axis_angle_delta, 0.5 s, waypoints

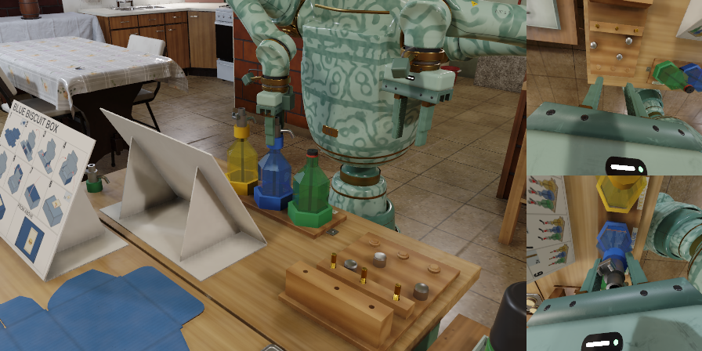R 386 31 193, 0 0 -100, -90 -43 0, 40. L 391 410 307, 1 -1 -100, 0 -100 1, 39. Base. Camera 1096 867 590, -57 -71 -42, -78 63 1

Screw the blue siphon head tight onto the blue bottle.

right position: 0.0 0.1 0.0; rotation: -0.14 -0.63 0.76 1.0; gripper: 8.3
left position: 0.0 0.0 0.0
base: 0.0 0.0 0.0
